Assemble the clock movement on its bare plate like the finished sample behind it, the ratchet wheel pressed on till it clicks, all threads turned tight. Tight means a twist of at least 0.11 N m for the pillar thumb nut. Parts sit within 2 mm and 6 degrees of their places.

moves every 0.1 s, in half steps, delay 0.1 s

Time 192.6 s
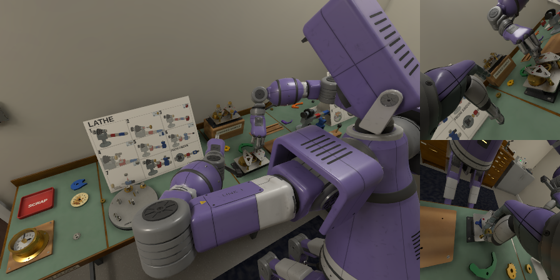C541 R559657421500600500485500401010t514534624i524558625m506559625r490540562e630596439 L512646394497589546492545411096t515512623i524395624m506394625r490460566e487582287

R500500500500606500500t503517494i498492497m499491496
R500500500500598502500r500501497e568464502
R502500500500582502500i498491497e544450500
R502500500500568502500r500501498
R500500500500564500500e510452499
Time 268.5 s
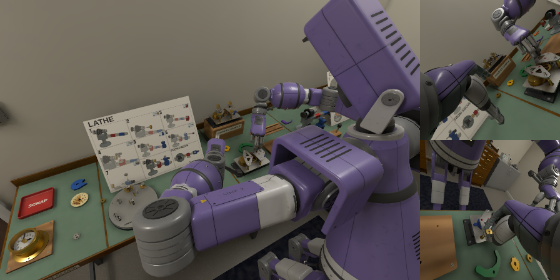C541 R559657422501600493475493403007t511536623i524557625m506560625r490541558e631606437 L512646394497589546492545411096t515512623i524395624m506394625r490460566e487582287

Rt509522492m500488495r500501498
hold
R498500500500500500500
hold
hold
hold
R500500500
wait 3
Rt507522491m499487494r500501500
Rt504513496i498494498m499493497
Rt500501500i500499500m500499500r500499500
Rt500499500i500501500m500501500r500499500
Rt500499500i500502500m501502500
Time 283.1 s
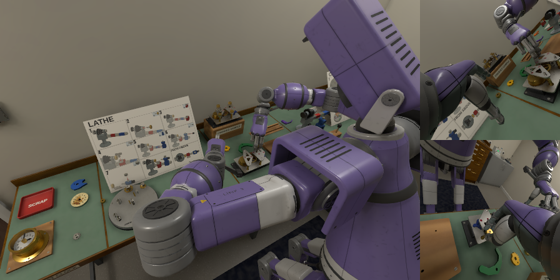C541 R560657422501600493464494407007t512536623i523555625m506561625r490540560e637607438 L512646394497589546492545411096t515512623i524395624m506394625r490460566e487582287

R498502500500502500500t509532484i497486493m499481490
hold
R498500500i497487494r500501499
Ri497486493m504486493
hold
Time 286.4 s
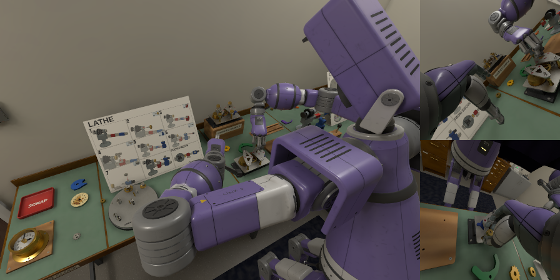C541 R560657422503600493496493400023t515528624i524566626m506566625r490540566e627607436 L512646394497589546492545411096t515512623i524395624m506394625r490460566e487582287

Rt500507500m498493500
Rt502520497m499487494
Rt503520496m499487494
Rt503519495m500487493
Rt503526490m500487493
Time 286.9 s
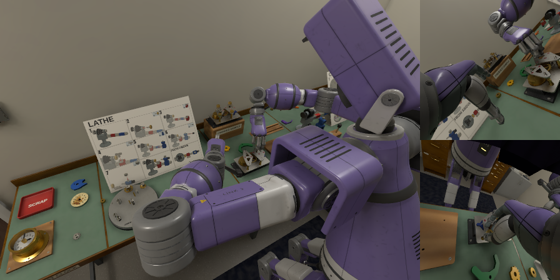C541 R560657422503600493496493400012t516536624i524566626m504561624r490540566e626607436 L512646394497589546492545411096t515512623i524395624m506394625r490460566e487582287

Rt503529488m500487493
Rt502529486
Rt498525488
Rt496517490
hold
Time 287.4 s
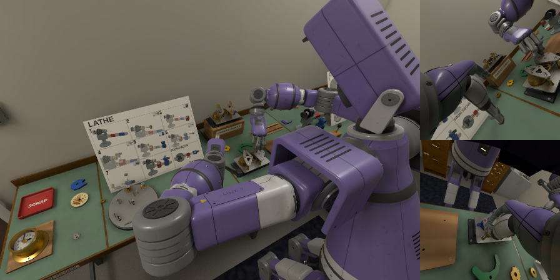C541 R560657421503600493496493400000t521560615i524567626m502558622r490540566e626607436 L512646394497589546492545411096t515512623i524395624m506394625r490460566e487582287

Rm502491495
Rm502490494
hold
R503496506
R503492506m502489494
R505486506m502489493
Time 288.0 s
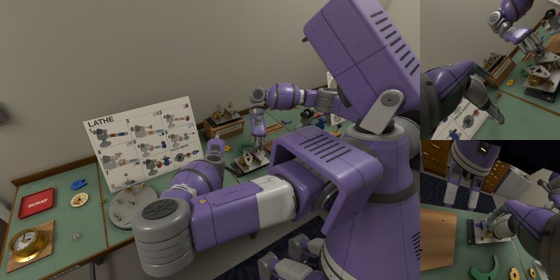C541 R560657421503600492497493400000t519564613i524569626m502555621r490540566e626607436 L512646394497589546492545411096t515512623i524395624m506394625r490460566e487582287

R504482504
R502484504
R500490500
Re502490502
hold
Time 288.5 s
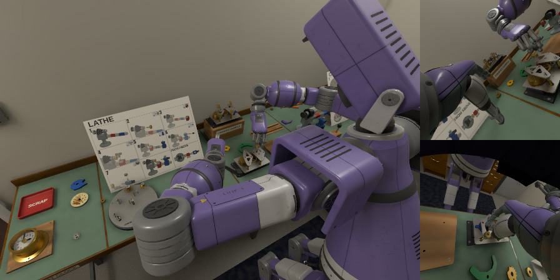C541 R560653422503600493496493400000t519564613i524569626m504545614r490540566e627605437 L512646394497589546492545411096t515512623i524395624m506394625r490460566e487582287

hold
hold
Rt496465512i499496499m502518511
Rt496464511i499497499m502521511
hold
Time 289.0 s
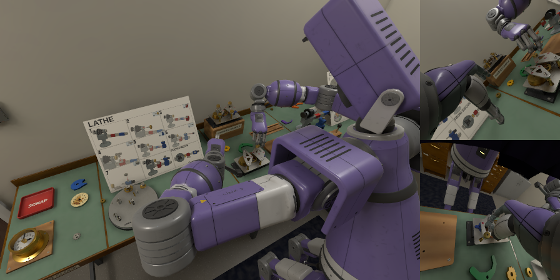C541 R560653422503600493496493400000t517551619i524566626m503553620r490540566e627604437 L512646394497589546492545411096t515512623i524395624m506394625r490460566e487582287

Rt499486503
Rt500495501
hold
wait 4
R498500500
R496500500502498500500
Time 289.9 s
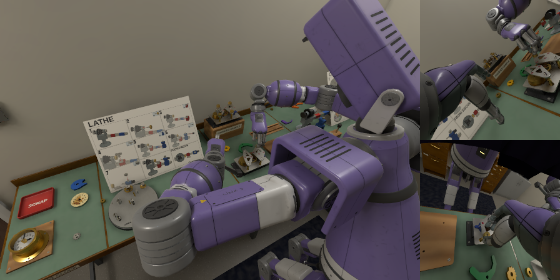C541 R560653422503600493496493400023t515528624i523566625m506565625r490540566e627604437 L512646394497589546492545411096t515512623i524395624m506394625r490460566e487582287

R496502500502496502500
R496502500
R496502502500496500500
hold
R498506500
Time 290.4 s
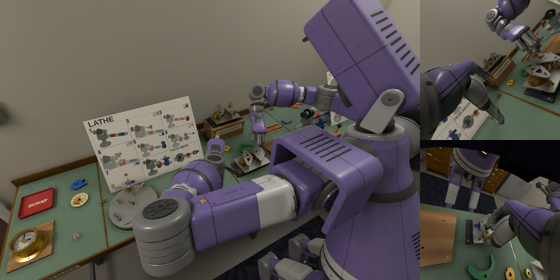C541 R559654422503600494499494400023t515528624i523566625m506565625r490540566e625604437 L512646394497589546492545411096t515512623i524395624m506394625r490460566e487582287

R500514500
R500516500
R500514500
R500510498
hold
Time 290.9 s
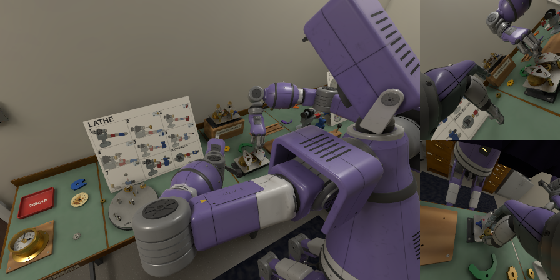C541 R559657422503600494499494400023t515528624i523566625m506565625r490540566e625605436 L512646394497589546492545411096t515512623i524395624m506394625r490460566e487582287

hold
R500500500
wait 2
Rt500506500i500496500m500496500
hold
Ri500496500
Rt500505500i500495500m500496500
Rt500504500i500495500m500496500
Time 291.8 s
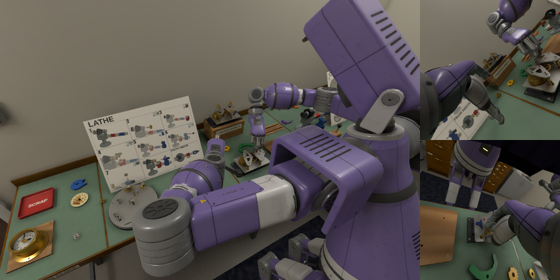C541 R559657422503600494499494400014t515533624i524562625m506562625r490540566e625606436 L512646394497589546492545411096t515512623i524395624m506394625r490460566e487582287

Rt500499500i500500499m500498500
Rt501513495i499494497m500495497r500500499
Rt503527488i498487495m499489494r500500497
Rt505536481i497482493m499484491
R500500500t505534483m499485492r500500497
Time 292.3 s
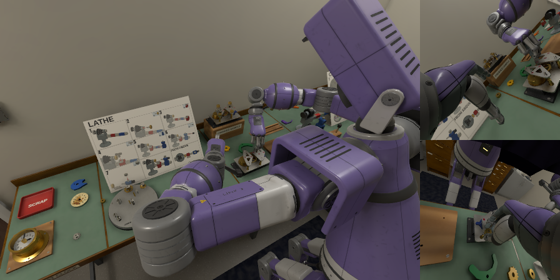C541 R559657422503600494499494400009t515536624i524560625m506560624r490541565e625606436 L512646394497589546492545411096t515512623i524395624m506394625r490460566e487582287

R500500500500512500500i496482493r500500497
R502500498500534500500t506532484m500486493
R502500498500550500500r500500497
R502500500500556502500r500501497e563504510
R502500500500544502500
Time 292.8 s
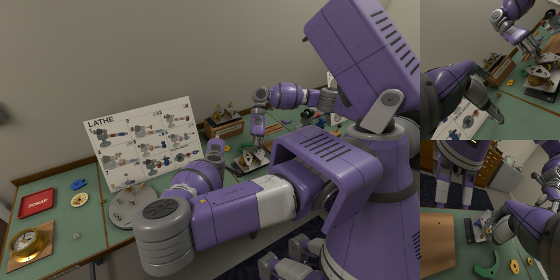C541 R559657422502600493478494403007t512537623i525559625m507559624r490541560e631607437 L512646394497589546492545411096t515512623i524395624m506394625r490460566e487582287

R500500500500522500500t511533483m498484492r500501497
hold
Rt513526488i496487494m499487494r500501498
Rt513522491i496488495m500492496
R500500500500498500500t507512496i498493497m500496498
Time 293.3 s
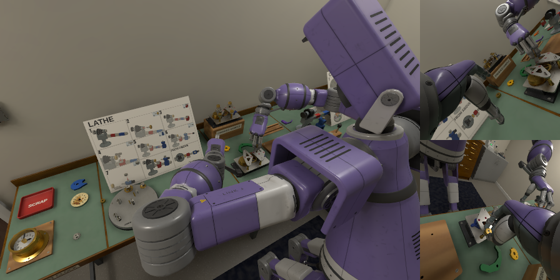C541 R559657422500600493459494409005t510538623i525559625m505557624r490542556e638607438 L512646394497589546492545411096t515512623i524395624m506394625r490460566e487582287

R502500500500496500500t498501500i501499500m499500500r500499501
R500500498500482500500t496500499i501499500m500501500
R500500498500462500500t497500499i500501500m500501500
R498500500500448500500t499499499m500502499
R498500500500444500500t500498500i500502500m500502500
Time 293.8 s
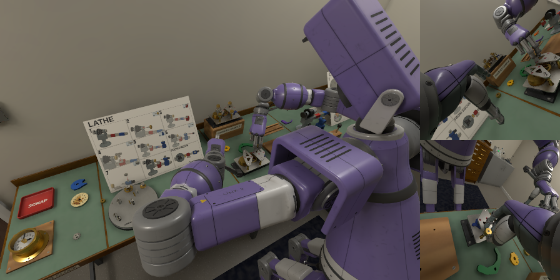C541 R559657422501600493473494404010t509535623i526561625m505559624r490541557e633607437 L512646394497589546492545411096t515512623i524395624m506394625r490460566e487582287

R500500500500456500500t503494501i499504500m500505501r500499503
R500500500502478500500t504495501i499505500m501505501r500499505e476490496
Rt504496501i499502500m501503501r500499506
Rt503498501r500500506
hold
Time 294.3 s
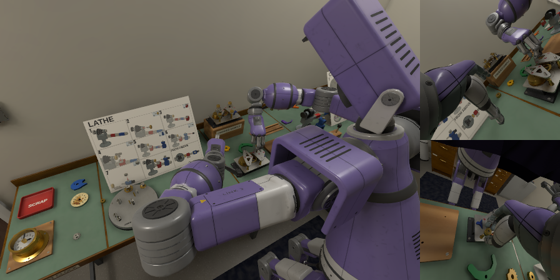C541 R559657422503600494504494400021t513530624i524566625m506565625r490540562e624605436 L512646394497589546492545411096t515512623i524395624m506394625r490460566e487582287

Rt502505500i499495500m500496500r500500503
Rt501506500m500496500
Ri500495500m500495500
Rt500504500i500499500m500496500
Rt500500499i500499500m500501500
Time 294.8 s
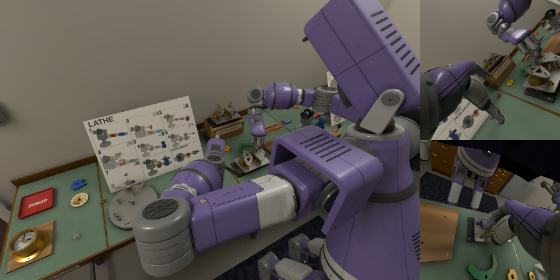C541 R559657422503600494503494400013t515533625i524562626m506561625r490540566e624606436 L512646394497589546492545411096t515512623i524395624m506394625r490460566e487582287

Rt501509497i499495498m500497498r500500499
Rt502518494i498490497m500493497r500500497
Rt503523491i498487495m499489495
R502500502500514500500r500500497
R502502504500538500500i498487495r500500497
R504502504500556500500
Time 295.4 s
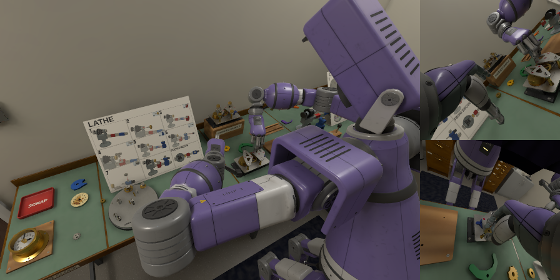C541 R559657422503600494496494400008t514537623i524560625m505559624r490540563e625606436 L512646394497589546492545411096t515512623i524395624m506394625r490460566e487582287

R505502506500564500500r500500497e573504511
R505500506498552502500
R502500504500526502500t506519493m500487495r500501497
hold
hold
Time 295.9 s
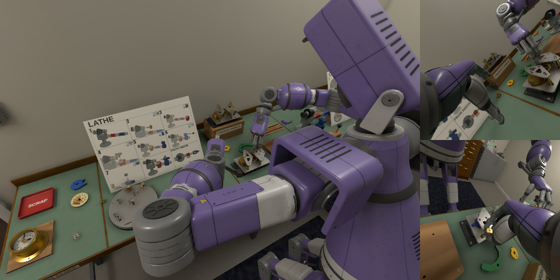C541 R560657422499600493458493410007t512539623i525559625m505562625r490541559e639607438 L512646394497589546492545411096t515512623i524395624m506394625r490460566e487582287

Rt507518493m500486494r500501498
R500502504500510500500
R500502504500524500500
R502502502500534500500t507518492i496486495r500501499
R504502502500538500500
R502500502500530500500
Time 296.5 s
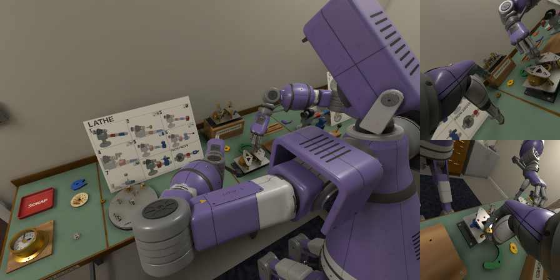C541 R560657422498600493445493417007t512538623i525560625m505560625r490542556e643608438 L512646394497589546492545411096t515512623i524395624m506394625r490460566e487582287

Rt510518493
hold
hold
R502502504500522500500
R504502502500538500500e536490501
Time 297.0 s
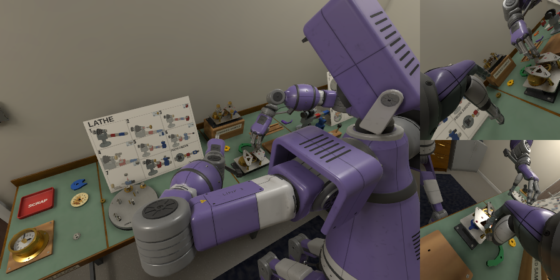C541 R560657422498600493435493424007t511538623i525559625m505560625r490543556e647608438 L512646394497589546492545411096t515512623i524395624m506394625r490460566e487582287

R504500502502528500500t512519493
R500500504502512500500
Rt501517493i497490496m500485493
Rt494511496i498489496m500483492
R500500502500500500500t492507497i499492497m501488495
